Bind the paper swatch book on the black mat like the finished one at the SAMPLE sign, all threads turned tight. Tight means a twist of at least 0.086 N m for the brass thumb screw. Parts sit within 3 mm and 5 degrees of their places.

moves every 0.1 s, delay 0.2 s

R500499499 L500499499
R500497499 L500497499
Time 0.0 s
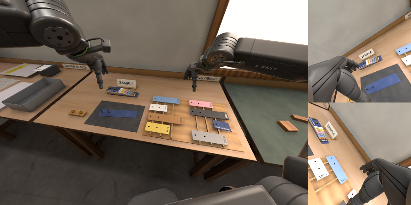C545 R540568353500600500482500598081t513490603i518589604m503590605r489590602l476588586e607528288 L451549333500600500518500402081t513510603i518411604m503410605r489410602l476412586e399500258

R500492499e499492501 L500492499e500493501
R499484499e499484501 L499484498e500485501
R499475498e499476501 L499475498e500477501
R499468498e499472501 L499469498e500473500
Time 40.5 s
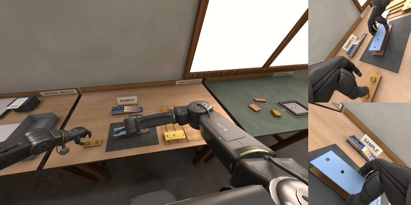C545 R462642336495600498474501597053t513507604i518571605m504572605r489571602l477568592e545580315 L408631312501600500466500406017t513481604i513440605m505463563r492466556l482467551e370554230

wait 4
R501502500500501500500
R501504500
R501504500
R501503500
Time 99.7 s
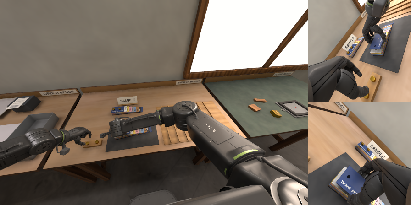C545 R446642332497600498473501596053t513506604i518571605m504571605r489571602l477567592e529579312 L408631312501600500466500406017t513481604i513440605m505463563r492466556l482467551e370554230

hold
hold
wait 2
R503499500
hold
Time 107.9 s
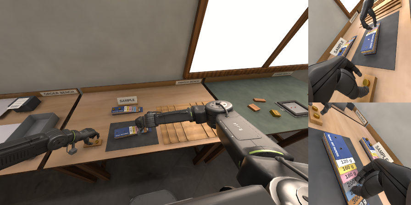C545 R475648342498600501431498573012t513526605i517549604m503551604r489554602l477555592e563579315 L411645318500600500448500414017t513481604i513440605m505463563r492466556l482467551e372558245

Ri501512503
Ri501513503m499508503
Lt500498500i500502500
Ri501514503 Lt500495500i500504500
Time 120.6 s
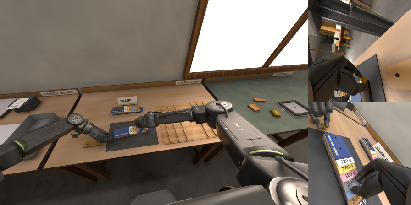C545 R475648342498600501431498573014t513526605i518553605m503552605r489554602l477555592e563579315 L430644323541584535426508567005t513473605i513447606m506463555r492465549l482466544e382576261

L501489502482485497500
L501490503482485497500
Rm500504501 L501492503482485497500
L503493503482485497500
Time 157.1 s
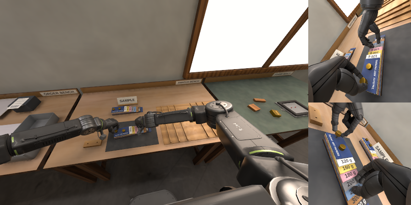C545 R475648341498600501431498573015t513526605i518553605m503553605r489554602l477555592e563579315 L439640332500600500447500415005t513473605i513448606m505463554r492465549l482466545e380565263

L500503500
L501503501
L501504501
Rm500503502 L501504501
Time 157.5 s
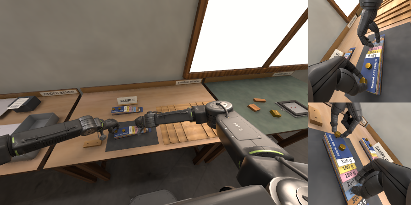C545 R475647341498600501431498573014t513526605i518552606m504553605r489554602l477555592e563579315 L439641332500600500447500415005t513473605i513448606m505463554r492465549l482466545e380566263

L500504500
hold
Rm499503502
hold
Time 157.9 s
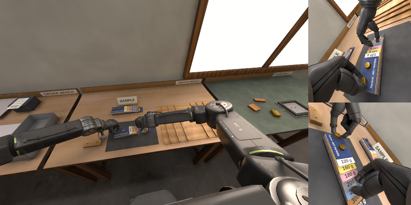C545 R475647341498600501431498573014t513526605i518552606m504553605r489554602l477555592e563579315 L439642332500600500447500415005t513473605i513448606m505463554r492465549l482466545e380566263

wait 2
Lt500494498i501507498l500500499
Ri501507501 Lt500498499i500502499l500500499
Lt500501500i500499500l500500501
Rm499503501 Lt500501500i500499500l500500501
Lt500502500i500498500
Lt500503500i500498500
Lt500506500i500494500m500500501r500500501
Rm500504502 Lt500505500i500495500m500500502r500501504l501501502
Lt500503500i500497500m500501506l500501503
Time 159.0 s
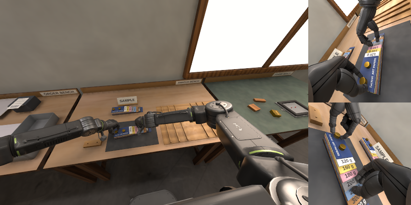C545 R475648341498600501431498573014t513526605i518553605m503552605r489554602l477555592e563579315 L439642332500600500447500415010t513476605i513445606m505463554r492465549l482466545e380567263

Lm500501506r500500503l500500503
L500501501m500500505r500500503l500500502
L495502504m500500502r500500502
Rm500504503 L490502508m500500502l500500501
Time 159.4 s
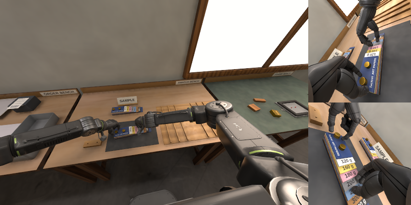C545 R475648341498600501431498573015t513526605i518553605m503552605r489554602l477555592e563579315 L439643332500600500447500415015t513480605i513441606m505464560r492466553l482466548e380567263

Ri500506503 L488502509m500500502r500500501l500500501
L489501507
L493500496
L498500485l500501501
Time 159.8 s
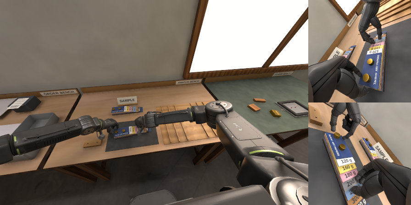C545 R475647341498600501431498573014t513526605i518552606m503552606r489554602l477555592e563579315 L435643334500600500447500415015t513480605i513441606m506464562r492466555l482466549e380566264

Ri500509502 L509500479
L518501481
Ri500510501 L525501491e504506505
Rm500504501 L527501501i502508499e509505514
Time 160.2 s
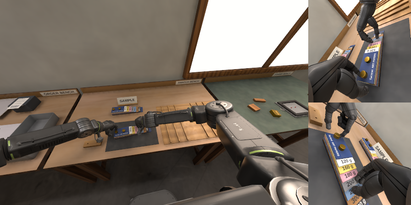C545 R475647341498600501431498573014t513526605i517552606m503553606r489554602l477555592e563579315 L436643329500600500448500415019t513480605i511434606m506464563r492466555l482467550e379567260

R503512499 L519500514i501509499
R503512499i500508501 L508500523i500502499
L494500524
L483500520i500499500
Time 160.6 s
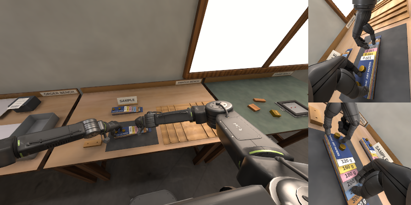C545 R475648342498600501431498573015t513526605i518553606m503554605r489554602l477555592e562579315 L443643331500600500447500415015t513480605i513442605m506464563r492466555l482467550e381568264

L476500510
L474500500t493496499
Rm500501501 L481500488t492493499
R502512499 L492500479
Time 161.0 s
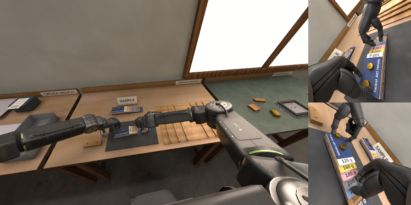C545 R475648342498600501431498573016t513526605i518554605m503555605r489554602l477555592e562579315 L437643336500600500448500415019t517485605i513442605m506464563r492466555l482467550e382567267

Ri501507502m500502502 L506500477t499499500
R503512498m500502502 L518500480
L526501491t501501500
L528501500i502508499
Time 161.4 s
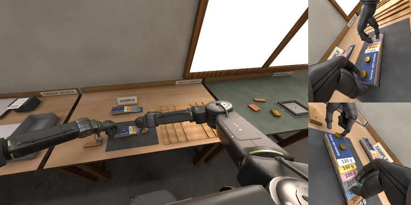C545 R475648341498600501431498573015t513526605i518553605m503553605r489554602l477555592e563579315 L435643330500600500448500415017t512479604i511437606m506464563r492466555l482467550e379566261

L519500513i501508499e511501519
Ri500507502 L508500522i500502500
L494500524
L483500520i500499500
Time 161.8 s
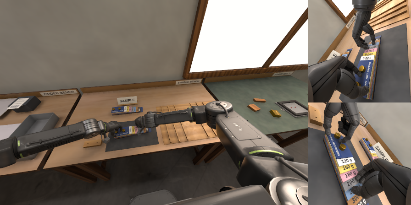C545 R475648341498600501431498573015t513526605i518553605m504553605r489554602l477555592e562579315 L443643332500600500447500415014t513480604i513443605m506464563r492466555l482467550e382568265

L476500509t499499500
Rm500501502 L474500500
L480501489t492493499
Ri500506502 L492501480t497496499
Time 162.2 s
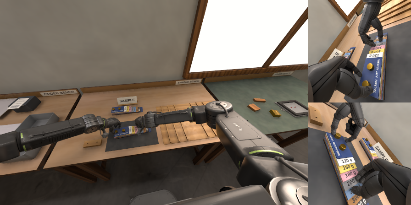C545 R474648342498600501431498573015t513526605i518553605m503554605r489554602l477555592e562579315 L436643336500600500448500415017t515483605i513442605m506464563r492466555l482467550e381566266

Rm500501502 L506500476t499499500
L518499480
L526500490
R504513498 L528501500i502509499
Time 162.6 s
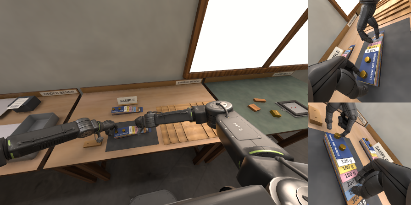C545 R475647341498600501431498573014t513526605i517552605m503552605r489554602l477555592e563579315 L436643329500600500448500415018t512479604i511434606m506464563r492466555l482467550e379566260

Rm500502502 L520501513i501509499
Ri501508501m500502501 L508500523i500502500e512499520
R503512499 L494500525e508493515
L483500520
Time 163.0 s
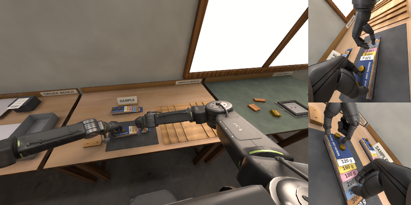C545 R475648342498600501431498573014t513526605i518552606m503553606r489554602l477555592e563579315 L443643332500600500447500415014t512480605i513443605m506464563r492466555l482467550e382568265

R503512498 L476500509i500499500
L473500499
L480500488t492494499
Ri500506502 L492500479t497497499
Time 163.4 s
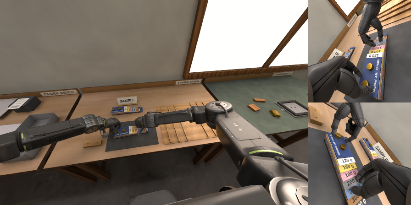C545 R475648342498600501431498573016t513526605i518554605m504554605r489554602l477555592e562579315 L436643336500600500447500415017t514482605i513442605m506464563r492466555l482467550e381566266

L507500477t500499500
L519500481
L526501490t501501500
L528501500i502509500
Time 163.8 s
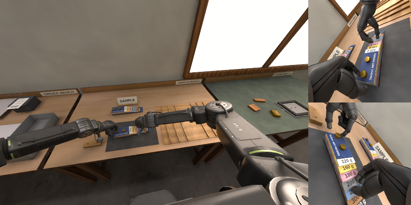C545 R475648341498600501431498573014t513526605i518552605m503552605r489554602l477555592e563579315 L435643330500600500448500415017t512479604i511436606m506464563r492466555l482467550e379566261

L519500512i501508500
L508500522i500502500
R503513499 L494500524e507494514
L483500521i500499500e502491507
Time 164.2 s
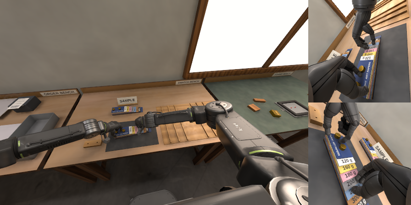C545 R475648341498600501431498573015t513526605i518553605m503553605r489554602l477555592e562579315 L443643331500600500447500415014t513480604i513443606m506464563r492466555l482467550e381569264

Rm499501502 L476500510e496490498
L474500500t494497500e492492490
L480501489t492494500e489494484
Ri501506502 L492501479t497497500
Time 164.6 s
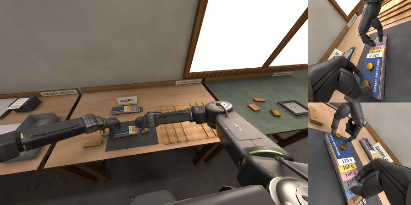C545 R474648342498600501431498573015t513526605i517553605m503553605r489554602l477555592e562579315 L436643336500600500447500415017t515482605i513442606m506464563r492466555l482467550e381565266

L507500476t499499500
Rm500502502 L519500480
R504512498 L526500491
Ri501509502m500503502 L528501500t501500500i502508499
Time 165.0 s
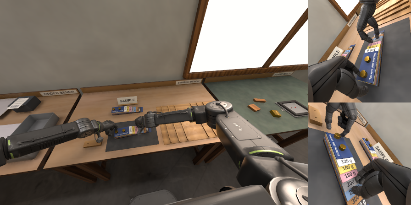C545 R475648341498600501431498573013t513526605i518551605m503551605r489554602l477555592e563579315 L436643329500600500448500415018t512479605i511435606m506464563r492466555l482467550e379566261

Rm500504502 L520499513i501509499
L509500522i500502500
L494500524
L483500520i500499500
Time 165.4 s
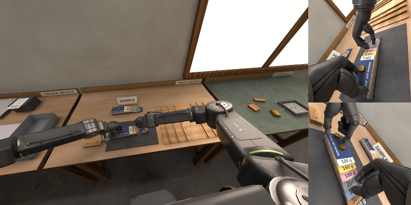C545 R475648341498600501431498573015t513526605i518553606m503553606r489554602l477555592e563579315 L443643332500600500447500415013t513479605i513443605m506464563r492466555l482467550e382568266

L476500510i500499500
Ri500507501 L474500500
L480501489
L492501480t495497499
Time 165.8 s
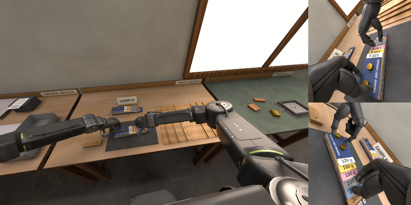C545 R475648342498600501431498573015t513526605i518554606m503553606r489554602l477555592e562579315 L436643336500600500447500415017t516482605i513442605m506464563r492466555l482467550e381566266

L506500477t499499500
Ri500507502m500503502 L518499480e498503495
L526500490
L528501500i502508499
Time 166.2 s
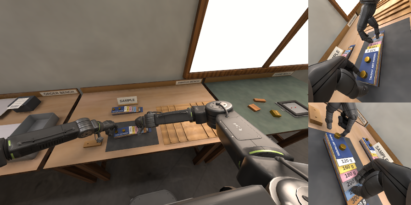C545 R475648341498600501431498573014t513526605i518552605m503552605r489554602l477555592e563579315 L436643329500600500448500415018t512480605i511434606m506464563r492466555l482467550e379566260

L520500513i501509499
Ri499507502m500503502 L508500522i500502500
L494500524
L483500520
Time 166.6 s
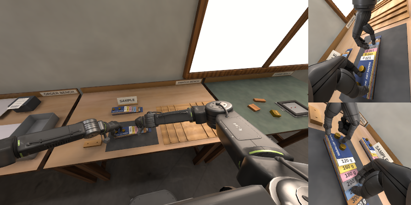C545 R475648341498600501431498573015t513526605i518553605m503553605r489554602l477555592e563579315 L443643332500600500447500415014t513480605i513443605m506464563r492466555l482467550e382568266

L476500510
L474500501t493498499
R502513499i500505502 L480501498t492495499
Lt496497499
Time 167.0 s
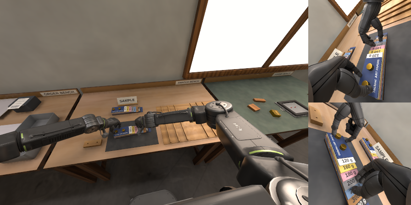C545 R474648342498600501431498573016t513526605i517554606m503554605r489554602l477555592e562579315 L438643336500600500447500415018t518484605i513442606m506464563r492466555l482467550e382567267

Ri500506502 Lt499499500
hold
Lt501501500
Rm500502501 L500500501
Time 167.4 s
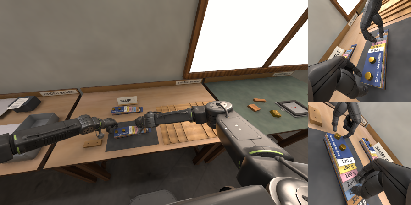C545 R475648341498600501431498573015t513526605i517553606m503553606r489554602l477555592e563579315 L434643335500600500447500415014t512479604i513442606m506464563r492466555l482467550e380565264

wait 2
Ri501506501 L500500492
L501500485
L509500480
Rm500502501 L518500482
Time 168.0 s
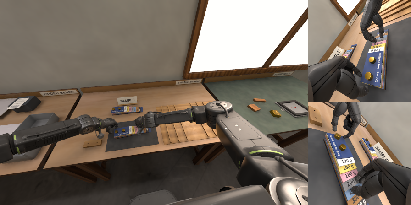C545 R475648341498600501431498573015t513526605i517553606m504553605r489554602l477555592e563579315 L434643334500600500447500415015t513480604i513442606m506464563r492466555l482467550e380566262

L525501491e504506505
R504512498 L528501501e509505514
L520500513i501507499e512501520
Ri500506502 L509500522i500502499
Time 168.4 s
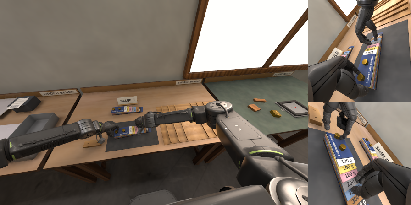C545 R475648341498600501431498573014t513526605i518552605m504553605r489554602l477555592e563579315 L440643329500600500448500415017t513480604i512439606m506464563r492466555l482467550e380567262

Rm499501502 L494500524
L483500520i500499500
L476500510t498498500
L473500500
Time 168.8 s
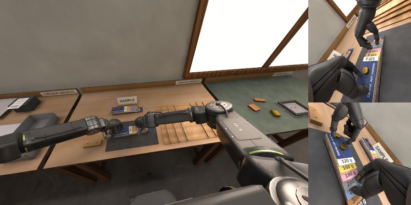C545 R475648341498600501431498573015t513526605i518553605m504553605r489554602l477555592e563579315 L442643334500600499447499415016t514482605i513442605m506464563r492466555l482467550e383567267

L480500489t492493499
Ri501505501m500500501 L492501480t497496499
L507500477t499499500
L518500480
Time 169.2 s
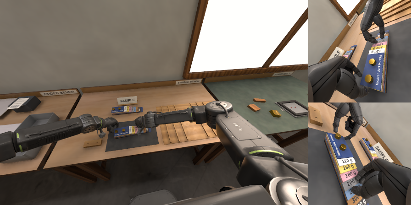C545 R475648341498600501431498573014t513526605i517552605m503552605r489554602l477555592e563579315 L434643334500600500447500415015t513480604i513441605m506464563r492466555l482467550e380565263

L525500491t500501500
L528501500i502507499
L520500513i501508499
Rm499502502 L509500522i500502500
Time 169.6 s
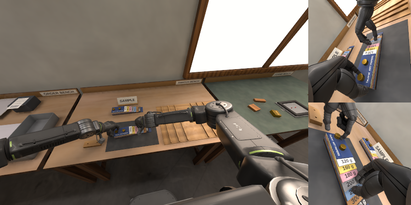C545 R475648341498600501431498573014t513526605i518552605m503552605r489554602l477555592e563579315 L439643329500600500448500415017t512480604i512436606m506464563r492466555l482467550e380567261

L494500524
L483500520e503491508
Ri501506502 L476500510e496488498
L473500500t493496500
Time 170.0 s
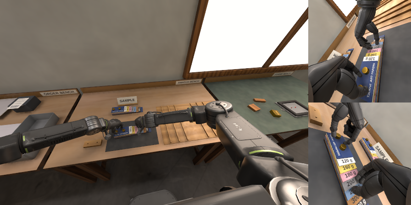C545 R475648341498600501431498573014t513526605i518553605m503553605r489554602l477555592e563579315 L442643334500600499447499415016t514482604i513442605m506464563r492466555l482467550e383568267

R502513499i501504502 L480500489t492492500
L492501479t497496500
L507500477t500499500
L518500480
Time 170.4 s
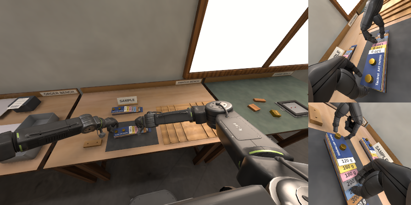C545 R475648341498600501431498573014t513526605i518552605m503551605r489554602l477555592e563579315 L434643334500600500447500415014t512480605i513442605m506464563r492466555l482467550e380565263

Rm500503501 L525500491t501501500i500501500
Ri500507501 L528501501i502507499
R504512498m500504501 L519500513i501508499
L509500522i500502500
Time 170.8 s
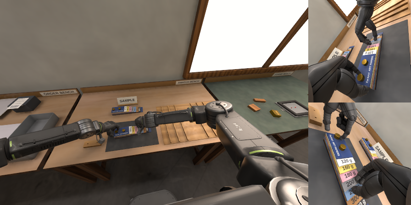C545 R475648341498600501431498573014t513526605i518552606m503552605r489554602l477555592e563579315 L440643329500600500448500415016t513479605i512439606m506464563r492466555l482467550e380567263

L494500524
R503512498m501503502 L483500520i500499500
R503512498i500505502 L476500510
L473500500t493497499
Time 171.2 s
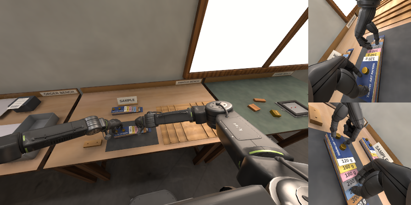C545 R475648341498600501431498573015t513526605i518553605m503553605r489554602l477555592e563579315 L442643335500600499447499415017t517482605i513442606m506464563r492466555l482467550e383567267

R502513499m500501501 L479500489t492495499
Ri500503501 L491501480t495496499e489496483
L507500477t499499500
L518500480
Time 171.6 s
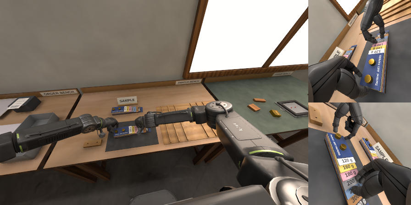C545 R475648341498600501431498573015t513526605i518553605m504553605r489554602l477555592e563579315 L434643335500600500447500415015t513480604i513442605m506464563r492466555l482467550e380565263

L526500490
L528501500i502508499
Ri500505502 L520500513i501508499
L509500522i500502500
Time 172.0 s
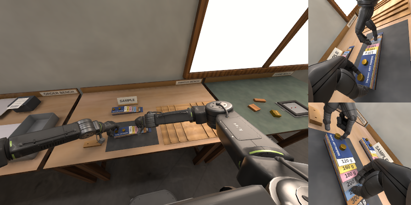C545 R475648341498600501431498573014t513526605i518553605m504553605r489554602l477555592e563579315 L440643329500600500448500415016t512480604i512439605m506464563r492466555l482467550e380567263

L494500524
L483500520i500499500
L476500510
Rm499501502 L473500500
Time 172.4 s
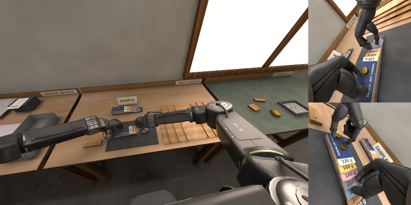C545 R475648341498600501431498573015t513526605i518553605m504553605r489554602l477555592e563579315 L442643335500600499447499415016t516482605i513442605m506464563r492466555l482467550e383567268

Ri500503501 L480500489t492494499
Ri500503501 L491501480t496496499e489496483
L507500477t499499500
L518500480
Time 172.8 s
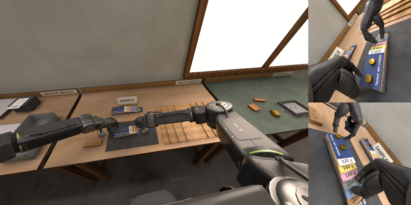C545 R475648342498600501431498573014t513526605i517552605m503552605r489554602l477555592e563579315 L434643334500600500447500415015t513480604i513442605m506464563r492466555l482467550e380565263

R504512498 L526500490i500501500
Rm500503502 L528501500i502507500
L520500513i501508500
Ri501505502 L509500522i500502500
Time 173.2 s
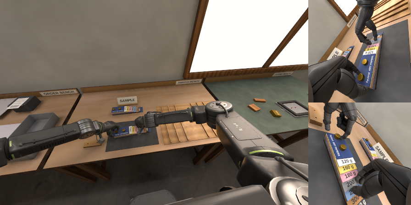C545 R475648341498600501431498573014t513526605i517552605m503552605r489554602l477555592e563579315 L440643329500600500448500415016t512480605i512438605m506464563r492466555l482467550e380567263

Rm500503501 L494500525
Ri501505501 L483500520
L476500510
L473500500
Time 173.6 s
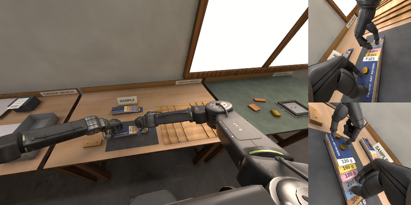C545 R475647341498600501431498573014t513526605i518552606m503552605r489554602l477555592e562579315 L442643334500600499447499415016t514481605i513442605m506464563r492466555l482467550e383567267

L480500489t492494499
L492501479t497497499
Ri500504502m500502502 L507500476e493501487
R504512497 L518500480t500501500e498503495
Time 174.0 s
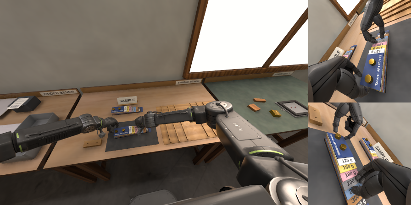C545 R475648341498600501431498573014t513526605i518553605m503552605r489554602l477555592e563579315 L434643334500600500447500415015t513480605i513442605m506464563r492466555l482467550e380565263

L526500490t501500500
L528501500
L520500513i501508499
L509500523i500502500
